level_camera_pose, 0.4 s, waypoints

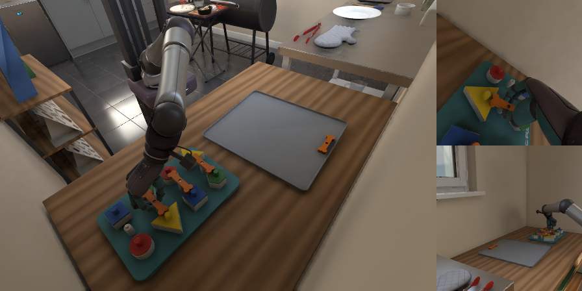R -207 501 283, 0 100 0, -74 0 -67, 11, tips 14 33 124, 24 58 124, 6 60 124, -10 43 56, -22 42 51. Base. Camera 564, -5 72 69, 100 7 0
R448625321500600500426500433011t500500500i500500500m500500500r500500500l500500500 B500500500

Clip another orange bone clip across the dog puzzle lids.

R448628321500600500426500433000t501516495i498493498m499493497l501498502
